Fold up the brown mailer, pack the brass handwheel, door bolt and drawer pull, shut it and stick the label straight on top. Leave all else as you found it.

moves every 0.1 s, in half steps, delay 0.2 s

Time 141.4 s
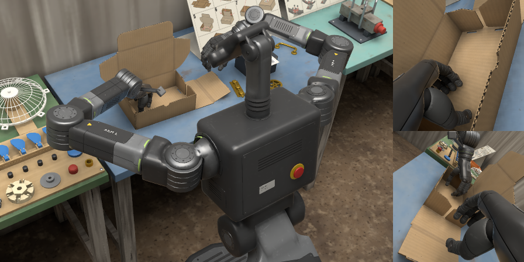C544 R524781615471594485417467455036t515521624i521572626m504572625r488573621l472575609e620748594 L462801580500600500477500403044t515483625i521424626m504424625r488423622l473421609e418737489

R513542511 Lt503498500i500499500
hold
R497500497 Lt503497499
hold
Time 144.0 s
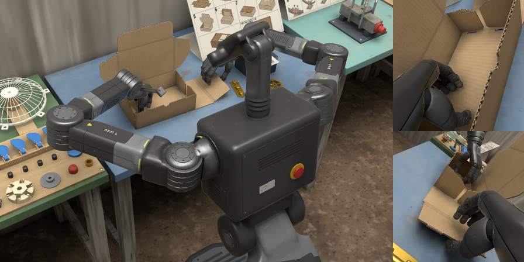C544 R523796616471594484417467455037t515520625i521572626m504572625r488573621l472575609e617754594 L462801580500600501477501403043t514483624i521426625m504425625r488423622l473421609e418737489

R463432477 Lt501497500i500499500
R455432473t500502499 Lt501496500i501500500
R445436467500500500500
R438444463t500503500e456470512
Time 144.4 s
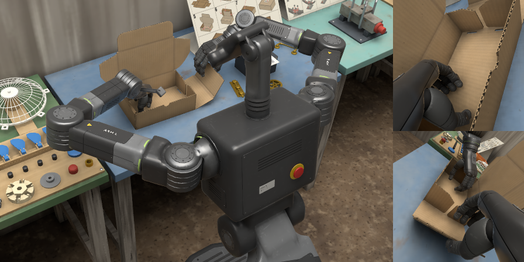C544 R516783613477597488415474454037t515520625i521572626m504572625r488573621l472575609e613747597 L462801580500600500477500403043t514483624i521425625m504425625r488423622l473421609e418737489

R433456460 Li500501500
R428466457
R426482456
R424492457e439488506
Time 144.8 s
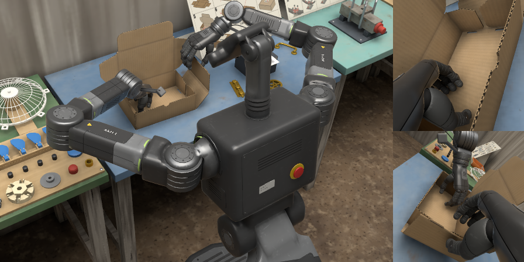C544 R503772606477597488415474454036t515521624i521572626m504572625r488573621l472575609e605742599 L462801580500600500477500403043t515483624i521425625m504425625r488423622l473421609e418737489

R434504462
R448512471
R463524477501500498500t500502499
R468532480504500493500
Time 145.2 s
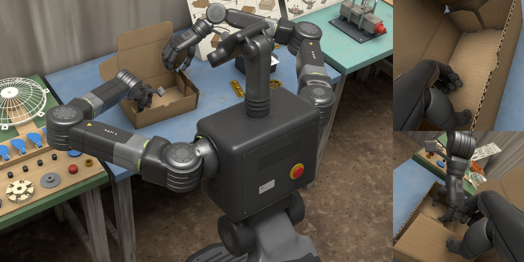C544 R487770597477597488415474454036t515521625i521572626m504572625r488573621l472575609e590740601 L462801580500600500477500403043t515483624i521425625m504424625r488423622l473421609e418737489

R471538483506500490500
R475542486506500490500
R485532490505500495500
Rt500502500
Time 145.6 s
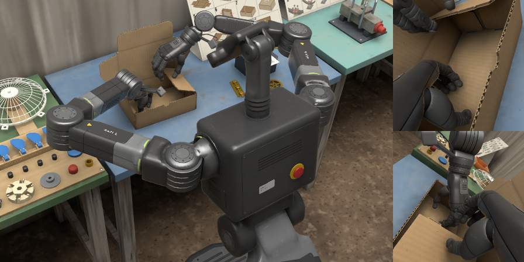C544 R481776594482598490414479454036t515521624i521572626m504572625r488573621l472575609e585741601 L462801580500600500477500403043t515483624i521425625m504424625r488423622l473421609e418737489

R512484505499500504500
R527456513494500510500e532492502
R546444525494500510500t500500501e548486501
R563448534t500499501e556484501
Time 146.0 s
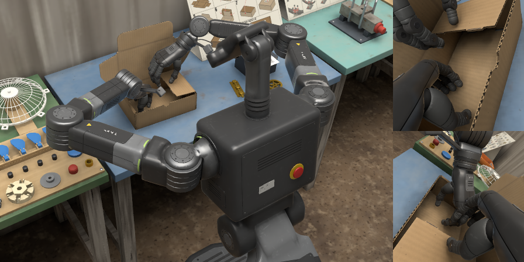C544 R479779593484598491414482453034t515523624i521572626m504572625r488573621l472575609e583741601 L462801580500600500477500403043t515482624i521425625m504424625r488423622l473421609e418737489

R573472540500500500500t500498501
R574492542
R571508541
R568518537
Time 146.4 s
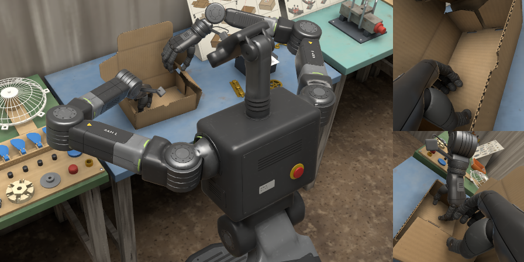C544 R491769599480597489414477454035t515523625i521572626m504572625r488573621l472575609e595739601 L462801580500600500477500403043t515482624i521425625m504424625r488423622l473421609e418737489

R561526535e545512492
R557532532e541510491 Li500500501
R544506523495500505500t500495500i500505500m500505501r500505500l500505500
R531464516490500515500 Lt500497500
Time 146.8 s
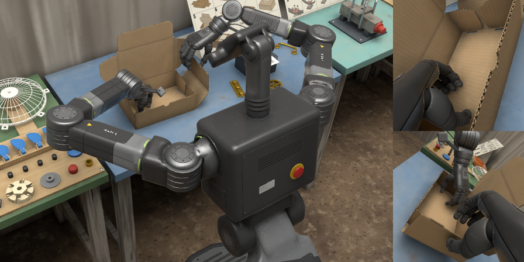C544 R506773607480597489415477454036t515522625i521572626m504572625r488573621l472575609e606742599 L462801580500600500477500403043t515482624i521425625m504425625r488423622l473421609e418737489

R541450522489500520500m500504500 Lt500497500
R565468532490500517500 Lt500498500i500499500
R573508538492500515500
R562546537492500515500e539526483
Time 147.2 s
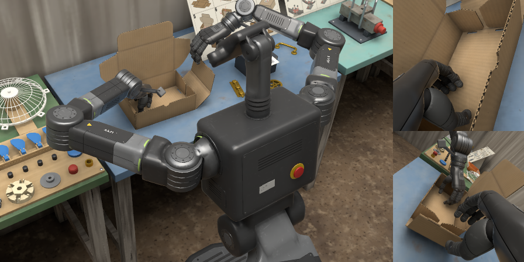C544 R515769612471594484417467455045t515517625i521577626m504577626r488577621l472579609e614744597 L462801580500600501477501403043t515483624i521425625m504424625r488423622l473421609e418737488

R531574523490500515500e522534488
R499588504492500515500
R486568494494500510500 Lt501497500
R492530494
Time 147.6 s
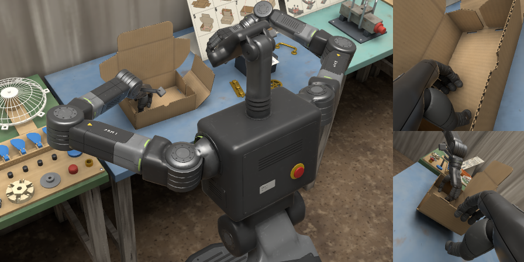C544 R527779619459588478422453458045t514517625i521577626m504577625r488578621l472579609e621752593 L462801580500600501477501403043t514483624i521425625m504424625r488423622l473421609e418737489

Lt501496500
hold
hold
R485496492497500505500
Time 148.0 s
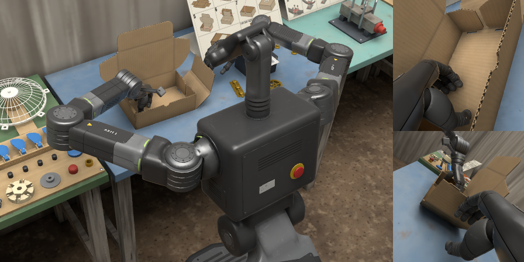C544 R525785618456587476424450459045t514517625i521577626m504577625r488578621l472579609e621754593 L462801580500600501477501403043t515483624i521425625m504424625r488423622l473421609e418737489

R468496482492500510500
R455486471494500510500e482522503
R445472467497500505500
R440468464 Lt501497500
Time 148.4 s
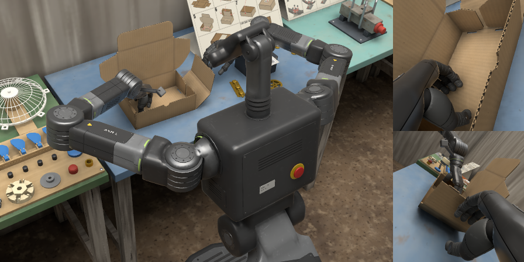C544 R522785616453584474426446460045t514517625i521577626m504577625r488578621l472579609e620755593 L462801580500600501477501403043t515483624i521425625m504424625r488423622l473421609e418737489

R436472464
R434484462
R436496462m499501500e463500510
R448508469502500499500e469500508
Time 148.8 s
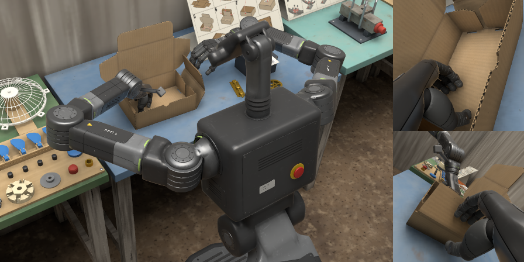C544 R510779610451583473427444461045t514517625i521577626m504577625r488578621l472579609e614757595 L462801580500600501477501403043t515483624i521425625m504424625r488423622l473421609e418737489

R463518477505500495500
R472526483504500493500
R475528484504500493500m501500500
R478528487508500485500
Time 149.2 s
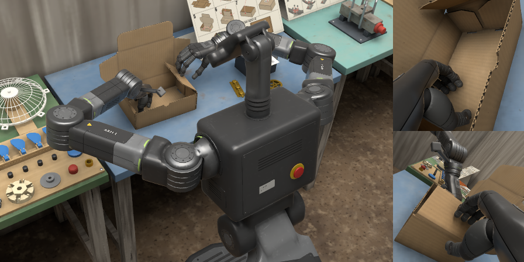C544 R499781604453584474426446460046t515517625i521577626m503578625r488578621l472579609e607757597 L462801580500600501477501403043t515483624i521425625m504424625r488423622l473421609e418737489

R482526488515500473500
R485522490518500468500
R487520491520500468500m500500501e464454512
R492518494520500466500e461452511
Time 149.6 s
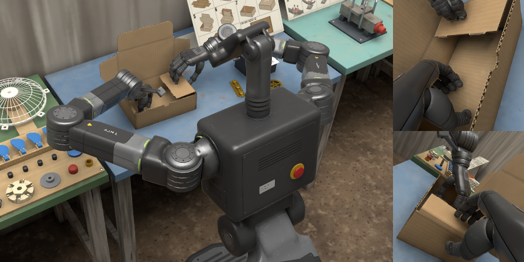C544 R494787601463591479420458457046t515517625i521577626m504578625r488578621l472579609e602755598 L462801580500600501477501403043t515483624i521425625m504424625r488423622l473421609e418737489

R493516496520500466500e458454507
R493514498518502468500e455460504
R495512497517500472500t500502500r500499500l500499500e461466502
R499508498520500488500t501505499i500498499m500498499r500494500l500494500e488478501
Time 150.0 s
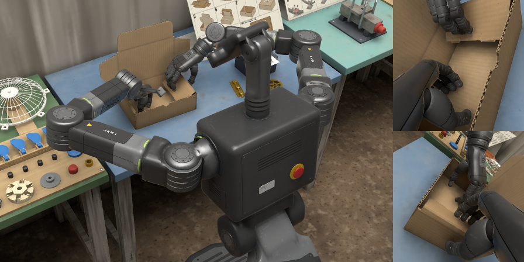C544 R493791600486599492413484453046t515517625i521577626m504578626r488578621l472579609e594746601 L462801580500600501477501403043t515482624i521425625m504424625r488423622l473421609e418737489

R504508501525502508500t501509498i500496499m500497499e523490500
R507506502529504521500e543496499
R507508502532502525500t500507499i500496500
R505508503532502525500t499506500i500494500m500498500r500499500
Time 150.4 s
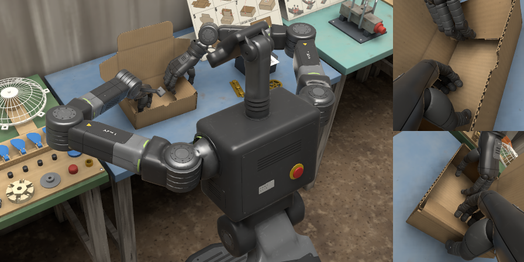C544 R493794601493599510412499453040t516521624i521576625m504576625r488572621l472574609e594741601 L462801580500600501477501403043t515482624i521425625m504424625r488423622l473421609e418737489

R503510503532502525500t499506500i500493500l500499500
R505510503529502523500t500507499i499493499m500497500r500498500l500498500
R505510503529500523500t500509498i499493499m500496500r500497500l500497500
R503510503531500523500t500510498i500493499m500495500r500497500l500496500
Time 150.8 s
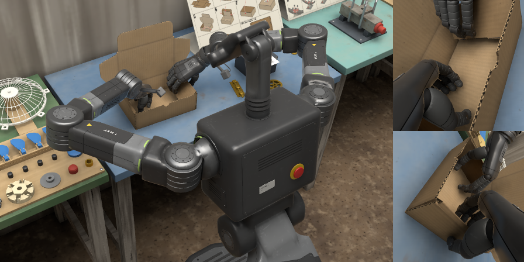C544 R494795602479593530411495454033t515525624i521572625m504574625r488571621l472573609e601741600 L462801580500600501477501403043t515482624i521425625m504424625r488423622l473421609e418737489

R502512501532502525500t500509498i500493499r500497500
R501512502521502517500t500510498i500492499m500497500r500497500l500497500
R501512504t501512497i499492498m500497499
R500514506502500501500t502513497i500491498m500497499r500498500l500498500
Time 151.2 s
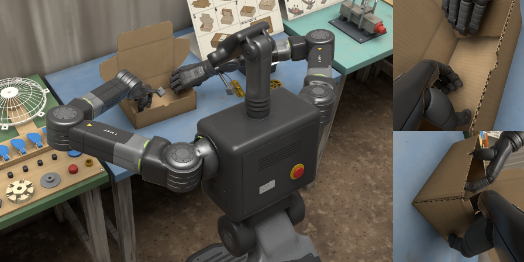C544 R494796603465580549412490453024t515530623i521568625m504569625r488568621l472569609e608746598 L462801580500600501477501403043t515482624i521424625m504424625r488423622l473421609e418737489

R500516506t503513497i500490498m500497499r500498500l500498500 Lt501499500
R502518506t503514496
R502520506t504515495i499489497m500496499r500498500l501498500
R500522506t505516495i499489497m500496499
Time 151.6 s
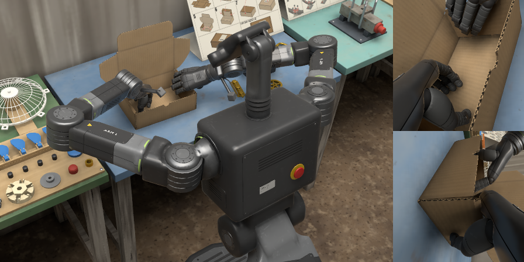C544 R495798604461576553413488452017t513533623i521565624m504565624r488564621l472566609e610750598 L462801580500600501477501403043t515482623i521424625m504424625r488423622l473421609e418737489

R500522506m500496499 Lt501498500
R502522506t506516495i500490497r500499500l500499500
R502524506t506518494i500490497m500497499r500498500l500499500
R502526506t505520493l500498500 Lt501498501
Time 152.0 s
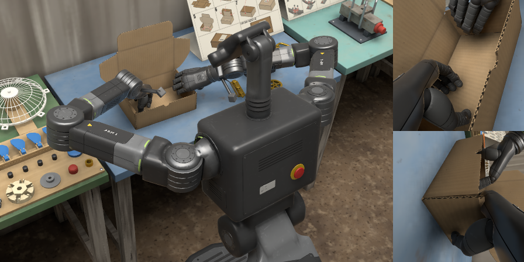C544 R495799604461575553413488452012t512536622i520562624m504563623r488563621l473565609e610750597 L462801580500600501477501403043t514482623i521424625m504424625r488423622l473421609e418737489

R502528506t506521492i500490497m500497499 Li500501500
R500528506r500496499
Rt507522491i500490497m500497499 Li500501500
Lt501500500
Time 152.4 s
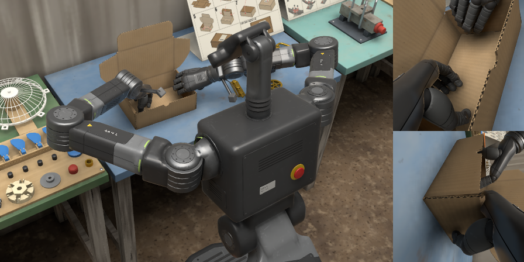C544 R495799604462576553412489453008t511538622i521560623m504561623r488562622l473563609e610750597 L462801579500600501477501403042t514481624i521424625m504424625r488423622l473421609e418737489

Rt507523490i500490497m500497499r500496499
Rt507524489m500497499
Rt507525489i499490496m500497499
Rr501496499
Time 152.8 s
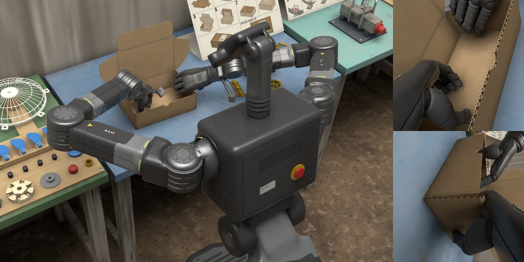C544 R496799604462576553412489453006t511538621i521558623m504560623r487561621l473563609e610750597 L462801579500600501477500403042t514481624i521424625m504424625r488423622l473421609e418737489

Rt507524489 Lt501500500i501500500
R498528507t507519493i500494498m500499500r500497499
R496530509t506515495i500496499m500500501r500498499
Rt506513496i500497499m500501501 Lt501500501
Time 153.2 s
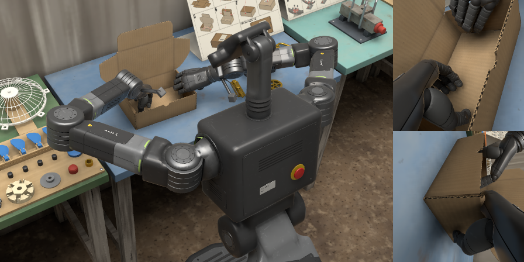C544 R496799604463576553412489454005t511539621i520557623m504560623r488560621l473563609e610750597 L462801579500600501477501403042t514481623i521424625m504424625r488423622l473421609e418737489

R497530511t506511496i500498499
Rt506510497 Lt501500501
Ri500499500m500501500r500499500
Rt505509498
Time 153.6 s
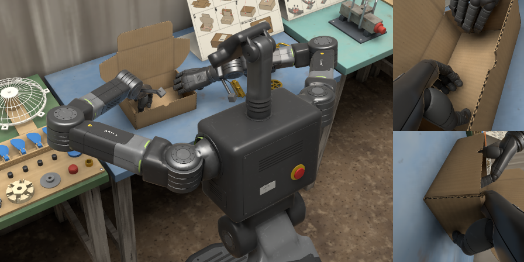C544 R495799604463576553412489454007t511538622i520558623m504561624r488560621l473563609e610750598 L462801579500600501477501403042t514481624i521424625m504424625r488423622l473421609e418737489

hold
Rt505510497
R498528509t506520492i500493498m500497499r500497499 Lt501501500
R500526506t507526488i500490496m500496498r500496499
Rt507526488
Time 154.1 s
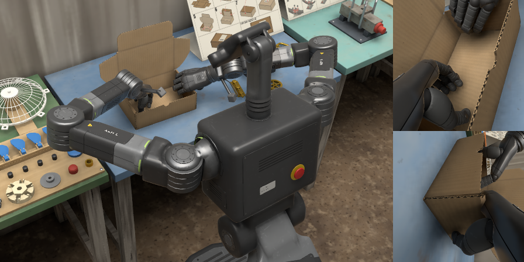C544 R495799604463577552412489453007t511537622i520557623m504561623r487560621l473563609e609750598 L462801579500600500477500403041t514481624i521424625m504424625r488423622l473421609e418737489

R500526506t507527488i500490496m500496499l500498500
Rr501496499
hold
Rl500498499
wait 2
Rt507526488i500491496l500499500
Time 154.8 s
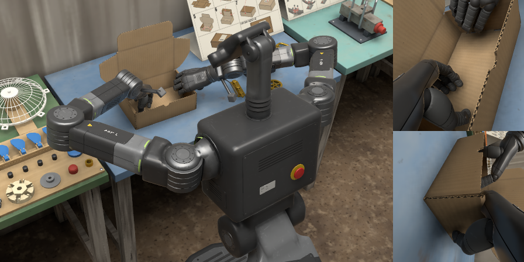C544 R495799604463577553412489454004t511538622i521556623m505558623r488559621l472561609e610750598 L462801579500600501477501403042t514481624i521424625m504424625r488423622l473421609e418737489

R499528504t507523490i500493497m501498499
R499530504t507521492i500494498m501499500r500497499
Rt506520492m500499500
Rt506519493i499495498
Rm500499500
R499530504t506518494
Ri500496499
hold
Rt506518494
Rt506516495i500497499m500501500r500498499
Rt506513496i500498499
Rt506511496i500499499m500501500
R499530504t506510497i501500500m500501501r501499500
Rt505509497
Rt505509498i500501500m500501500
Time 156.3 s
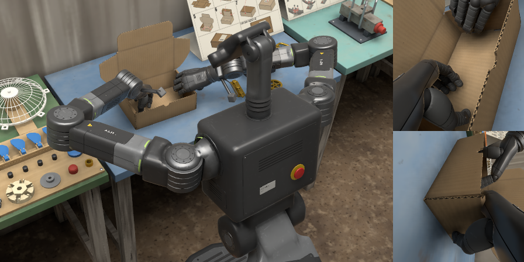C544 R495800604463577552412489454006t511537622i520556623m504559623r487559621l472561609e609750598 L462801579500600501477501403042t514481624i521424625m504424625r488423622l473421609e418737489

Rt505508498m500501500
hold
hold
hold
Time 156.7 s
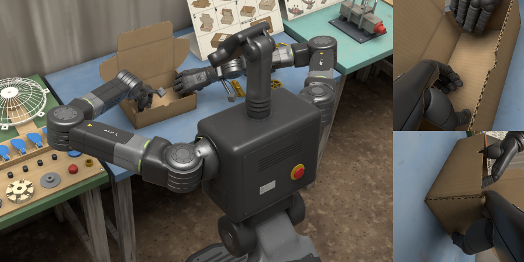C544 R495800604463577552412489454008t510535623i521557623m504560624r488559622l472561609e609750598 L462801579500600501477501403042t514481624i521424625m504424625r488423622l473421609e418737489

Rt506511497i500499500
Rt506518494i500495499m500498499r500497499
Rt507521492i500493498m500497499
R499528504t507522492i500493498m500496499
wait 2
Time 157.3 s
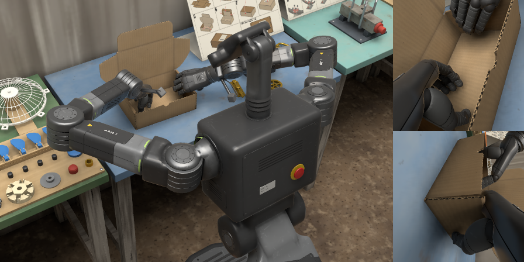C544 R495800604463577552412489454006t511536623i521556623m504559623r488559621l472561609e609750598 L462801579500600501477501403042t514481624i521424625m504424625r488423622l473421609e418737489

hold
hold
R499530504t506519493i499496498
Rt506516495i499497499m500501500
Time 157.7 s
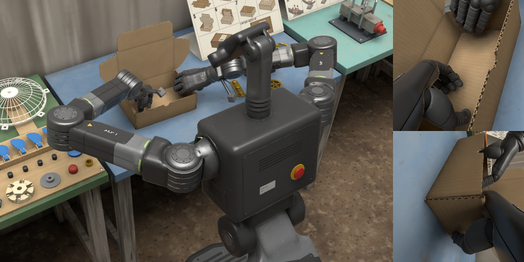C544 R495800604463577552412489454005t511536623i521555623m504557623r488558621l472561609e609750598 L462801579500600501477501403042t514481624i521424625m504424625r488423622l473421609e418737489

Rt506515495i500498499
R497530505t506514495r500498499
Rt506513496i500499499
hold
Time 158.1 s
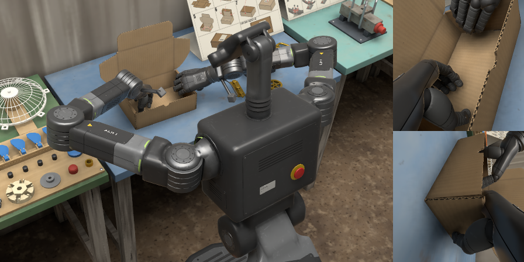C544 R495800604463577552412489454006t510536623i521555623m504558623r488558621l472561609e609750598 L462801579500600501477501403042t514481624i521424625m504424625r488423622l473421609e418737489

Rt506512497i500499500r500499500
hold
Rt506511497i500500501m500501500
Rt506509498i500501500m500502501
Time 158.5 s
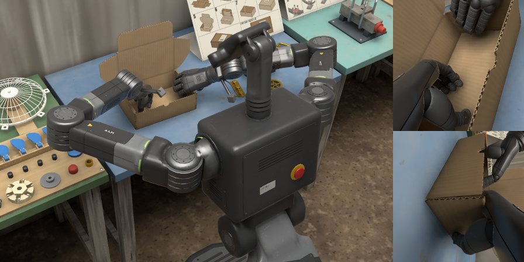C544 R495800604463577552412489454006t510536623i521556623m504558623r488558621l472560609e609750598 L462801579500600501477501403042t514481624i521424625m504424625r488423622l473421609e418737489

R499530504t506507498i500502500
Rt505506499
Rt505506499i500502501
Rt505506499m500501500
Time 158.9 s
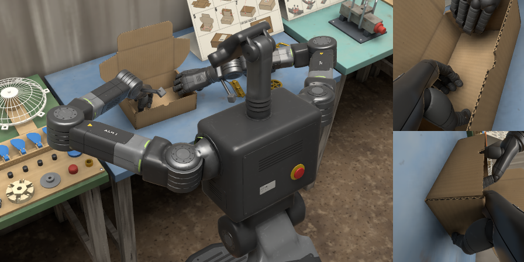C544 R495800604463577552412489454008t510535623i521556624m504560624r488558621l472560609e609750598 L462801579500600501477501403042t514481624i521424625m504424625r488423622l473421609e418737489

R500530506t505506499
Ri500501500
Rt504506499
Rt504506499
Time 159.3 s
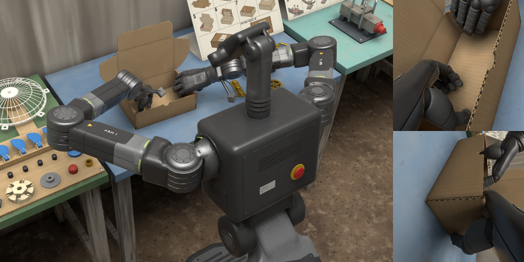C544 R495800604463577551412488453011t511533624i521559625m504561624r488558621l472560609e609750598 L462801579500600501477501403042t514481624i521424625m504424625r488423622l473421609e418737489

Rt504503499i500501500m500501500r500502500l500502500
Rt504499500i500503501m500502501r500505500l500505500
Rt503497500i500505501m500503501r500507500l500506500
Rt502497501
Rt502498500
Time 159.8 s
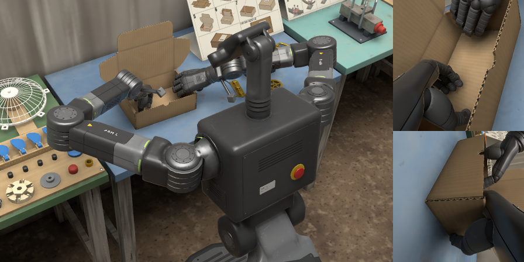C544 R495801603462578550412488453016t513531624i521561625m504562625r488561621l472564609e609750598 L462801579500600501477501403042t514481624i521424625m504424625r488423622l473421609e418737489

Rl500501500
hold
R502522508t499500500
R504506507
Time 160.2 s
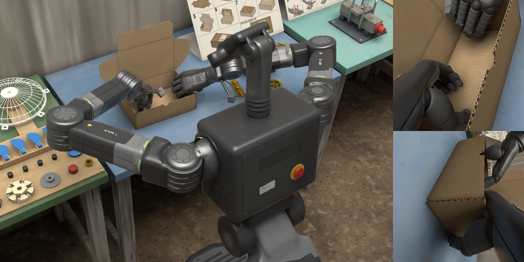C544 R495801603462578550413488453021t516529624i521564625m504564625r488565621l472567609e609750598 L462801579500600501477501403042t514481624i522424625m504424625r488423622l473421609e418737489

R506490507t500497500i500503500m500503500r500503500l500503500
R504480507i500504500m500504500r500504500l500504500
R501476504t500497500
R500484500 Lt501498501
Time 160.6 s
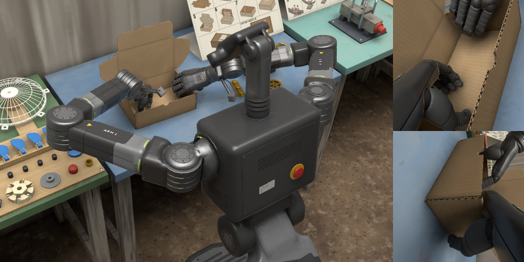C544 R495799604463577551412489453024t515527624i521566625m504566625r488566621l472568609e610750598 L462801580500600500477500403042t514482624i522425625m504425625r488423622l473421609e418737489

R500494500
hold
hold
Lt501499500i499499500
hold
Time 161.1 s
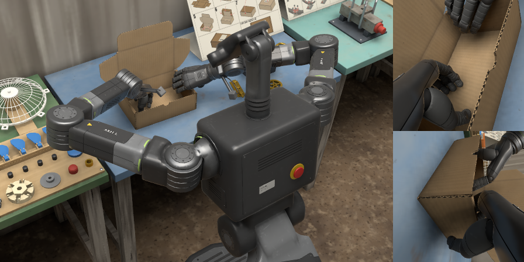C544 R495797604462576553413489453028t515525624i521568625m504568625r488569621l472571609e610749598 L462801580500600500477500403042t514482624i522425625m504425625r488423622l473421609e418737489

R500500500
Lt501499500
hold
Lt501500500
hold
R500496500499500498500 L498514494
R499474498492498492500e491460505 L498496494t501498501e499492496
R501448498482498486500 L499474496e498482494
R501430496479498483500 L499444498e500470494
R502432493478498481500 L501422496t500502500m500499501
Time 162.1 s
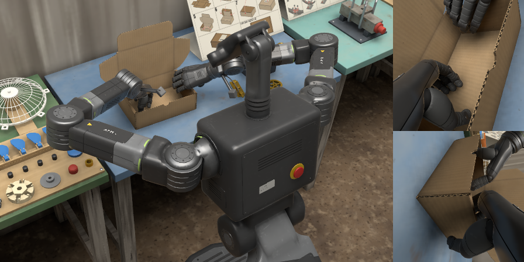C544 R495794605464580549413490453028t515525624i521568625m504568625r488569621l472571609e609742598 L462801579500600500477500403042t515481624i521424625m504424625r488423622l473421609e418735488

R500430494478498481500 L501414498
R501438496476498482500 L498420492500502500500
R499452498477498484500 L475438470504508499500
R500466500477498485500 L453462440508514498500
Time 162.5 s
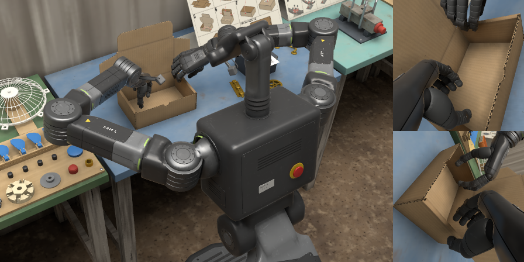C544 R496781604474589537412494453028t515525624i521568625m504568625r488569621l472571609e606733599 L462787579500600500477500403043t515482624i521424625m504424626r488423622l473421609e418730487

R498472501478498487500 L441490429509518495500e476520405
R496476501480500489500e476492502 L447506434507518496500e483524415
R498486501 L468510459504510499500e493518450
L489504484502504499500e499504482
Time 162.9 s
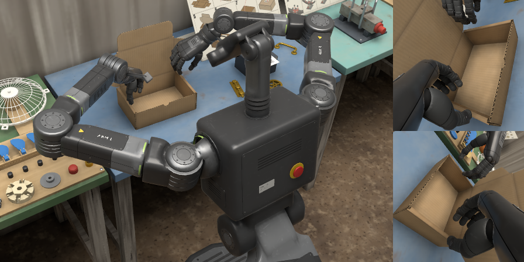C544 R496773603483596521412495452028t515525624i521568625m504568625r488569621l472571609e601731599 L453778570502600505468505405044t515483624i521424625m504423626r488423622l473421609e414730472

R504502501500500500500 Le501500502
L502500501
R502500499
R499496498500500500500
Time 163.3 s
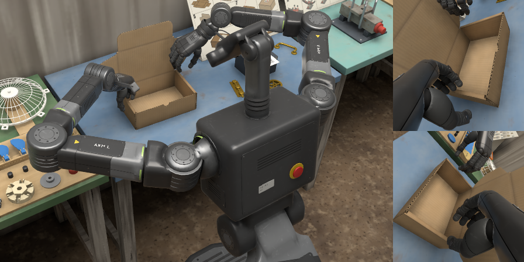C544 R496772603486598516412495452028t515525624i521568625m504568625r488569621l472571609e599730600 L449780565503600507464508407044t515483624i521424625m504423626r488423622l473421609e413732466

R501498498
hold
L501498498
hold
